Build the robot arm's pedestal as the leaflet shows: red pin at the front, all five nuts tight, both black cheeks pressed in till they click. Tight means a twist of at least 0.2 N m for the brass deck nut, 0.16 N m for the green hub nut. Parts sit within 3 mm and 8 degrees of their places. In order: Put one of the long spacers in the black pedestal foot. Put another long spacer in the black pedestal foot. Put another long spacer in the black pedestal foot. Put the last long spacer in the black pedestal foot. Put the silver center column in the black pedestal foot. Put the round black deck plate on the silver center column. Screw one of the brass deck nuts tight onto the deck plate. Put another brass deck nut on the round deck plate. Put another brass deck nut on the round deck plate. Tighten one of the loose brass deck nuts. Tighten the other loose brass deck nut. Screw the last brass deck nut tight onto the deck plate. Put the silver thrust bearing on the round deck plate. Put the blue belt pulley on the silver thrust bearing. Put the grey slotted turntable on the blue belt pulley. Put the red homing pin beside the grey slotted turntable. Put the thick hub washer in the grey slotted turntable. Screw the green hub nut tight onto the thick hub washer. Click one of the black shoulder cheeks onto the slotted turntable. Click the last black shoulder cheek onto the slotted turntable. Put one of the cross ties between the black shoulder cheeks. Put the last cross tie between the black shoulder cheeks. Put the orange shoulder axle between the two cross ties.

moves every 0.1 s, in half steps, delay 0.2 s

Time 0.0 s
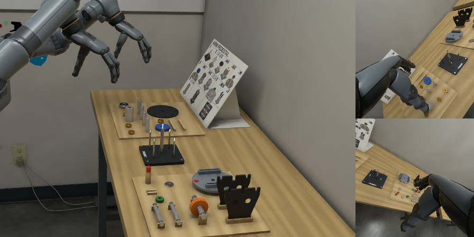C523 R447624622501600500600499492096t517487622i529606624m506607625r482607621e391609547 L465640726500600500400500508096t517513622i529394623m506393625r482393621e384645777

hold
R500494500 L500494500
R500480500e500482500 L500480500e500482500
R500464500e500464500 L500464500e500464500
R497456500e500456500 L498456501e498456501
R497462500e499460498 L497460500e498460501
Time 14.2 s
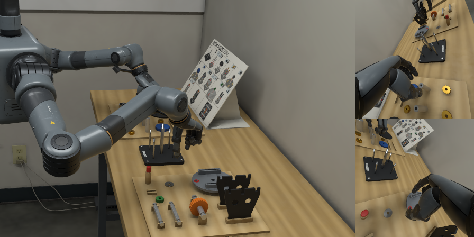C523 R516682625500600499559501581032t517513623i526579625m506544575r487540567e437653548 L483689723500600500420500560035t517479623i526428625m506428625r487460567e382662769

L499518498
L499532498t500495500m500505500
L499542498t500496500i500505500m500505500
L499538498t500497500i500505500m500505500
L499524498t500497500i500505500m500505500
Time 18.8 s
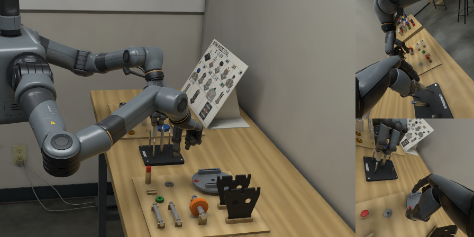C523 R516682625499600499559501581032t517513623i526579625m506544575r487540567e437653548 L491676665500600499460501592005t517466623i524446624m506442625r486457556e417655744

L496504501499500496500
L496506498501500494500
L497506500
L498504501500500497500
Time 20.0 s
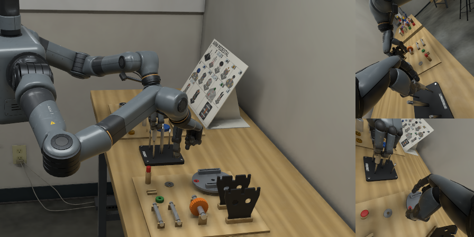C523 R516682625499600499559501581032t517513623i526579625m506544575r487540567e437653548 L490680665506600499460503592005t517466623i524446624m506442625r486457556e415658745

L497510500
L497522500
L500538500
L500550500t500489497i500501500m500510495
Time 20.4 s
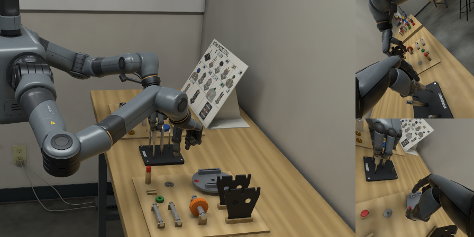C523 R516682625500600499559501581032t517513623i526579625m506544575r487540567e437653548 L490683665506600499460503592005t517466623i524446624m506442625r486457556e414659745

L499558498
L499556498
L497544500
L497530500
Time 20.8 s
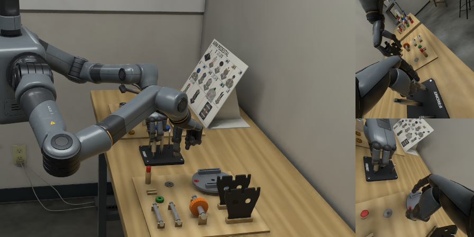C523 R516682625499600499559501581032t517513623i526579625m506544575r487540567e437653548 L490694665506600499460503592005t517466623i524446624m506442625r486457556e412663744

L499514498498500501500t501488496m500511495
Lt501486495i500502499
Li500503499m500512494
hold
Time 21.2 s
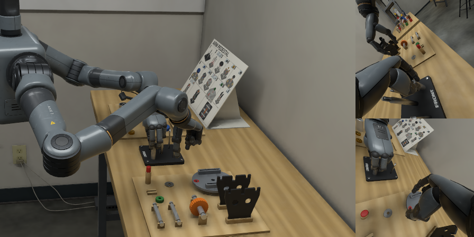C523 R516682625500600499559501581032t517513623i526579625m506544575r487540567e437653548 L490698665505600499460503592005t517465623i524446624m506442625r486457556e411665744

Lt500489497i500502500m500509496
Lt500496499i500501500m500503499
L497498500t500501500i500499500m500499500
Lt500501500i500498500m500499500
L500494500t500502500i500497500m500498500
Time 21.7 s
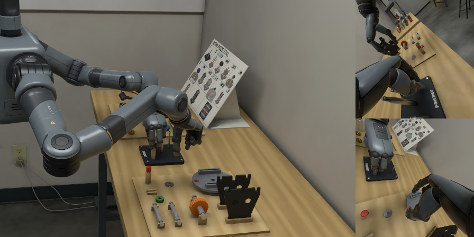C523 R516682625499600499559501581032t517513623i526579625m506544575r487540567e437653548 L490698665505600498460503592006t517466623i524447624m506441625r486457556e411665744

L500480500t500502500i500496500m500498500
L500460500t500506500i501492500m500494499r500501502
L501432504t500511500i501486500m500489499r500501505
L500410510500498500500i501486501m500489499r500501505
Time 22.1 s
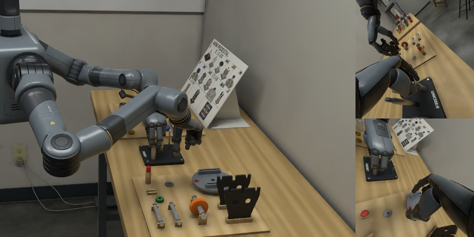C523 R516682625499600499559501581032t517513623i526579625m506544575r487540567e437653548 L490694665505600498460504592013t516469623i525442624m506438625r486457557e412663744

L496412524500494500500m500493500r500501505
L493430539501488502500r500501505
L490464557500482503500r500501505
L487496573500478503500i500499500
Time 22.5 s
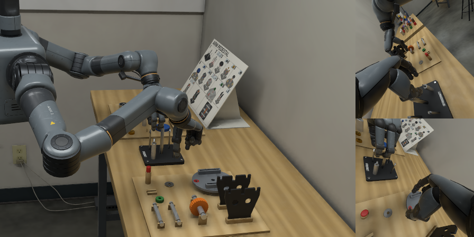C523 R516682624499600499559501581032t517513623i526579625m506544575r487540567e437653548 L489676670505600499456503590034t516479623i526429625m506428625r487459563e413657748

L485516589500472503500
L483522599500468503500
L481524603500468503500
L481524603500468503500
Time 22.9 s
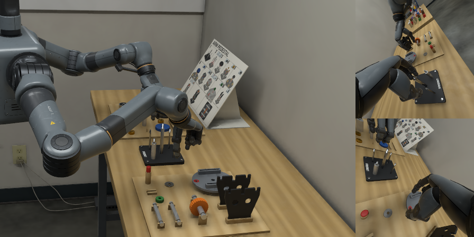C523 R516682625499600499559501581032t517513623i526579625m506544575r487540567e437653548 L486678688504600499439503579035t516479623i526428625m506427625r487459566e402660758

L481522603501468504500
L482522605501468504500
L484524604501468502500
L481524600501468502500
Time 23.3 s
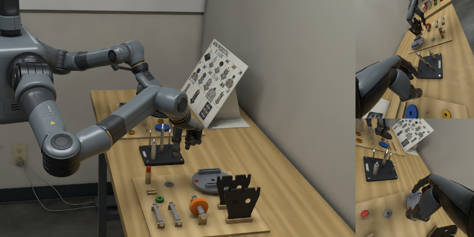C523 R516682625499600499559501581032t517513623i526579625m506544575r487540567e437653548 L483683711502600500421502562035t516479623i526428625m506427625r487459566e387662766

L483520591501472504500
L488518577500476503500
L491518559501482502500
L491518543501486502500
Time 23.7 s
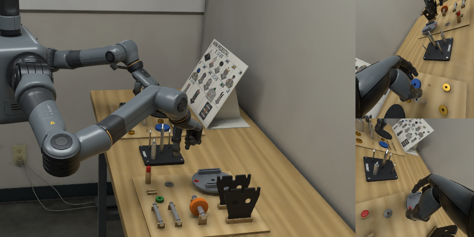C523 R516682625500600499559501581032t517513623i526579625m506544575r487540567e437653548 L480687731501600499410501544035t516479623i526428625m506427625r487459566e376662771

L495518525
L498518510
hold
L500504500
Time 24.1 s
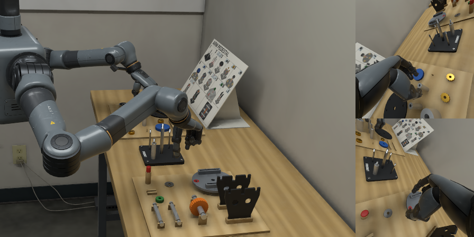C523 R516682625500600499559501581032t517513623i526579625m506544575r487540567e437653548 L479691737500600500407500538035t516479623i526428625m506427625r487459566e372662771

hold
L500500500500498500500
hold
hold
L503514500t500497500i500503500m500503500
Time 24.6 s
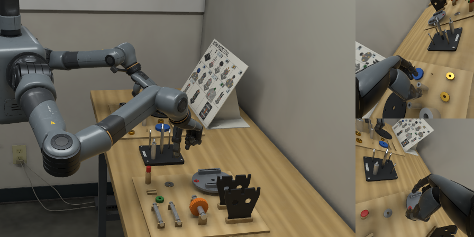C523 R516682625500600499559501581032t517513623i526579625m506544575r487540567e437653548 L479692737500600500407500537035t516479623i526428625m506427625r487459566e372663771

L503530500t500495500i499505500m500505500
L503536500i499505500m500505500
L500530500502500499500t500496500i499506500m500505500
L500518500t500496500i499506500m500505500
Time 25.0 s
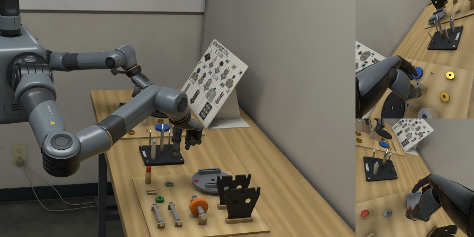C523 R516682625500600499559501581032t517513623i526579625m506544575r487540567e437653548 L479696737500600500407500537029t516476623i526431625m506431625r487459566e372664770

Li499506500m500505500
Lt500496500i499506500m500505500
Lt500496500i499506500m500505500
Lt500496500i499506500m500505500
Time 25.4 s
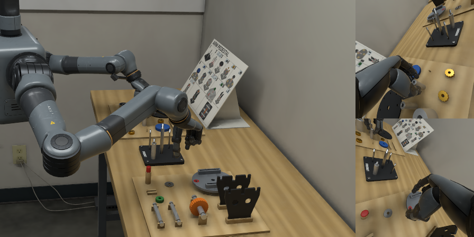C523 R516682625500600499559501581032t517513623i526579625m506544575r487540567e437653548 L479699737500600500407500537018t516472623i525438625m506437625r487459566e371665770

Lt500496500i499506500m500505500
Lt500496500i499507499m500505500
Lt500501500i500502499m500503500
Lt501494498i500504498m500502498
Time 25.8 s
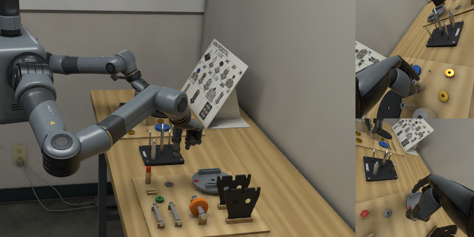C523 R516682625500600499559501581032t517513623i526579625m506544575r487540567e437653548 L479699737500600501407500537010t516469624i524444626m506442625r487459566e371665770

Lt502487496i500506498m500504497r500500497
Lt502482494i499508497m500506496
hold
Lt502485495i499509496m500507497r500500497
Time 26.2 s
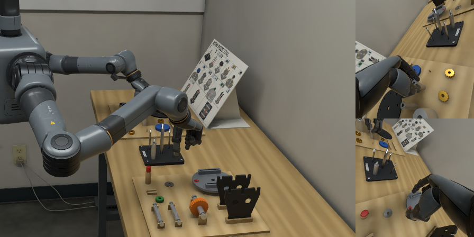C523 R516682625499600499559501581032t517513623i526579625m506544575r487540567e437653548 L479699737500600501407500537007t516468623i524445625m506443624r487459565e371665770

Li499509497
L500498500r500500497
L500482500r500500497
L500464500
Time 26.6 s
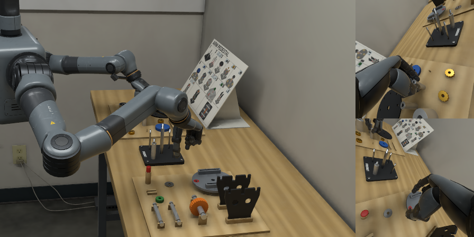C523 R516682625500600499559501581032t517513623i526579625m506544575r487540567e437653548 L479699737500600501407500537006t516467623i524445625m506443624r487459562e371665770

L500454497r500499497
L502454493500498500500
L509464480500494500500
L517480463498490501500t503488497i499508497m500506498r500499499
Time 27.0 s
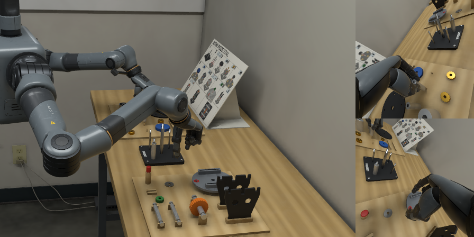C523 R516682625500600499559501581032t517513623i526579625m506544575r487540567e437653548 L479691737501600501407500537006t516467623i524445625m506444624r487459558e373663771

L526482446500486500500t502490497i499507497m500504498r500499499
L531480431500482500500
L538474417500480500500t502489497
L542470406500476500500t502488497m500505498
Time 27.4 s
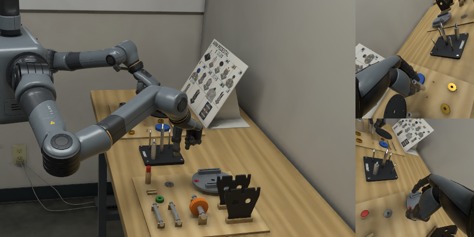C523 R516682625500600499559501581032t517513623i526579625m506544575r487540567e437653548 L483686728500600500404500529006t516467623i524446625m506444624r486457557e382664767

L543470403500474500500t502486496i499508497m500506498
L544470402500474500500t503484495m500506497
L544470402500476500500i499509497
L543470403500476500500
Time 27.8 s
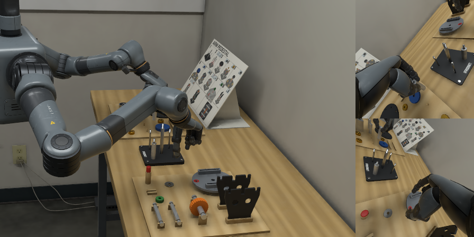C523 R516682625500600499559501581032t517513623i526579625m506544575r487540567e437653548 L492680708499600500401499511006t516467623i524445625m506444624r486457557e400664757

L543470403500476497500
L541470405500476497500e572470426
L537474413500478500500e565458434
L532480425500480500500e554448449
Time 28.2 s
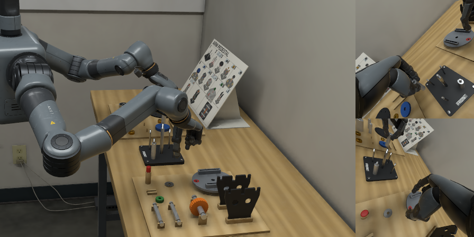C523 R516682625500600499559501581032t517513623i526579625m506544575r487540567e437653548 L500675689500600500400500494006t516467623i524445625m506444624r486457557e413661745

L525498441499486498500e538454467
L518516459499490498500e522468480
L510528477499494498500e510488487
L504530489
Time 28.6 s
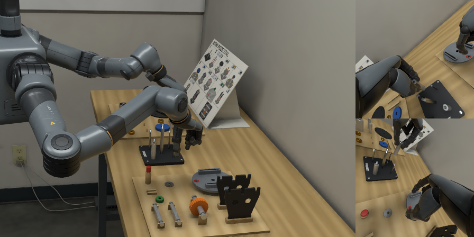C523 R516683624499600499559501581032t517513623i526579625m506544575r487540567e437653548 L507672672500600500402500479006t516467623i524445625m506444624r486457557e426650732

L500520497500500500500
hold
L498500501
hold
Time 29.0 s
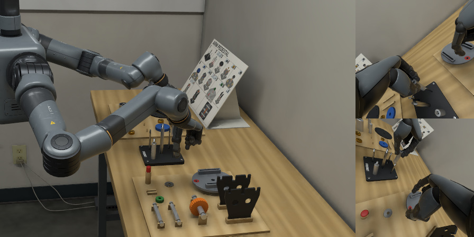C523 R516682625500600499559501581032t517513623i526579625m506544575r487540567e437653548 L508677669500600500403500477006t516467623i524445625m506444624r486457557e426650731

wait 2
L501500502499500498500
L501502502499500496500
L501504502498500494500
L500504503
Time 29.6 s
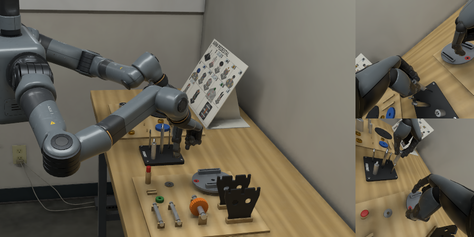C523 R516682625499600499559501581032t517513623i526579625m506544575r487540567e437653548 L509677670501600500403501477006t516467623i524445625m506444624r486457557e425651731

L501504504497500497500
L501504502496500495500
L500504500
L500504500
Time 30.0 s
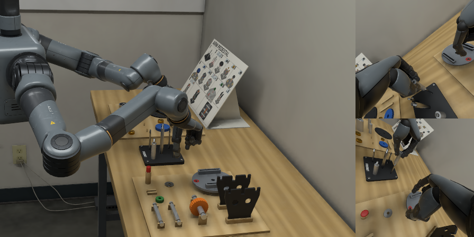C523 R516682625499600499559501581032t517513623i526579625m506544575r487540567e437653548 L509678670504600498403504477006t516467623i524445625m506444624r486457557e424653733

L500506500
L500508500
L500508500
L500506500
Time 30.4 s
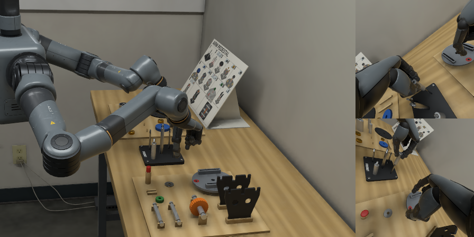C523 R516682625499600499559501581032t517513623i526579625m506544575r487540567e437653548 L509680670505600497403504477006t516467623i524445625m506444624r486457557e424653733

hold
hold
hold
L497510500
L497522500
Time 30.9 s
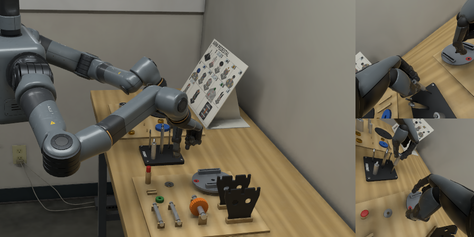C523 R516682625500600499559501581032t517513623i526579625m506544575r487540567e437653548 L509680670505600497403504477006t516467623i524445625m506444624r486457557e423654733

L498538501
L500552500502500499500
L500560500
L499558498
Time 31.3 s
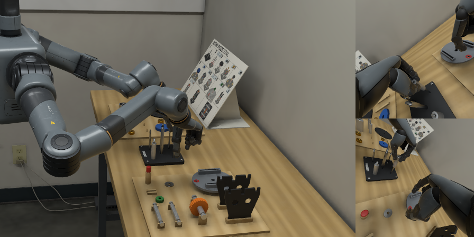C523 R516682625500600499559501581032t517513623i526579625m506544575r487540567e437653548 L509687670505600497403504477006t516467623i524445625m506444624r486457557e422657733

L497544500e496510501
L497530500
L498512501500500500500
hold
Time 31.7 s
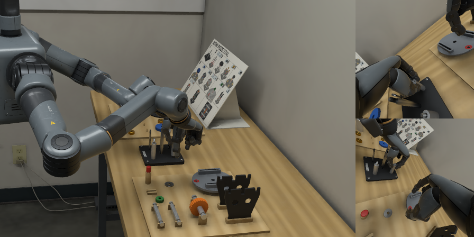C523 R516682625499600499559501581032t517513623i526579625m506544575r487540567e437653548 L509697670505600498403505477006t516467623i524445625m506443624r486457557e420660732

hold
Lt502489497i499508497m500504499
L500500500t501496499i500503499m500502499
Lt500501500i500499500m500499500
L498496501t500501500i500499500m500499500
L498480501t500502500i500498500m500498500
L500458500t500502500i500498500m500498500
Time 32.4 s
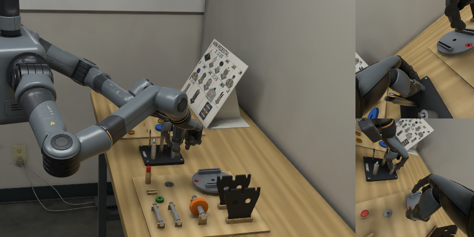C523 R516682625500600499559501581032t517513623i526579625m506544575r487540567e437653548 L509698670505600498403505477008t516468623i524444626m506442624r486457557e420660732

L498426504t500506500i501494499m500494499r500501502
L496406511t500511500i501486499m500489500r500501505
L490410523501504502500i501486499m500488500r500501505
L483432539501508502500t501506500r500501505e495476538
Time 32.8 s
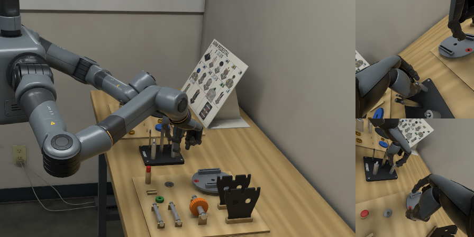C523 R516682625499600499559501581032t517513623i526579625m506544575r487540567e437653548 L509687671505600498403505477016t516471623i525440625m506438624r487458557e422656734

L475466561501510502500r500501505e475490559
L469496579501514502500r500501505
L464514591500516503500
L459518598500518503500
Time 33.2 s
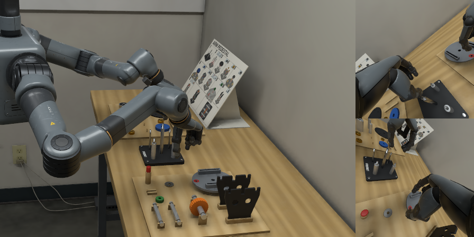C523 R516683624499600499559501581032t517513623i526579625m506544575r487540567e437653548 L505675681505600499402504483035t517479623i526427624m506428624r487459564e417654745

L455520601501518502500
L457520602501518502500e417502570
L457520602501518502500e416490565
L458520601501518502500
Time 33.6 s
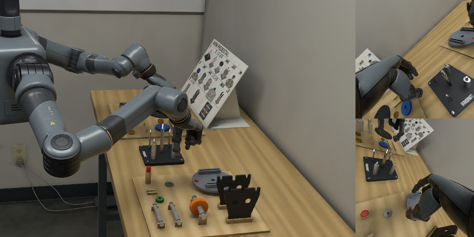C523 R516682625499600499559501581032t517513623i526579625m506544575r487540567e437653548 L496679702503600498400503497036t517479623i526427624m506427624r487460567e401656762

L458520601503518503500
L457518602503518503500
L457518602501518502500
L457520599500516503500
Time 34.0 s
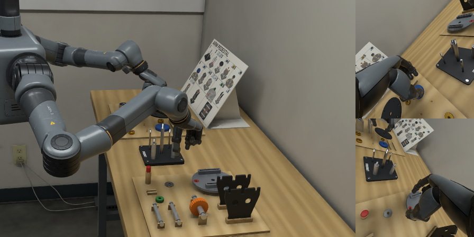C523 R516682625499600499559501581032t517513623i526579625m506544575r487540567e437653548 L487683724502600499401502510036t517479623i526427624m506427624r487460567e382653773

L462518590500514503500
L466516579501514502500
L474514560501512502500
L481516544501508502500
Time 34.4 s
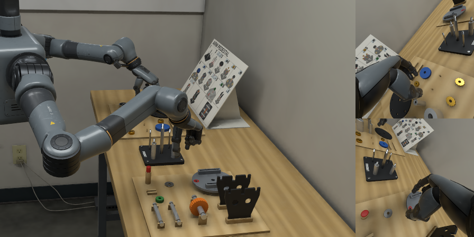C523 R516682625500600499559501581032t517513623i526579625m506544575r487540567e437653548 L479687745501600499403501522036t517479623i526427624m506427624r487460567e368648778

L490518526
L494518512
L498512504
hold
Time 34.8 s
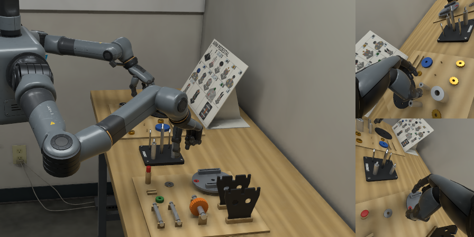C523 R516682625500600499559501581032t517513623i526579625m506544575r487540567e437653548 L475691753500600500404500527036t517479623i526427624m506427624r487460567e364647779

hold
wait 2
L502516493500502500500t500495500i500504500m500505500
L503530487
L501536492498502501500i500504500
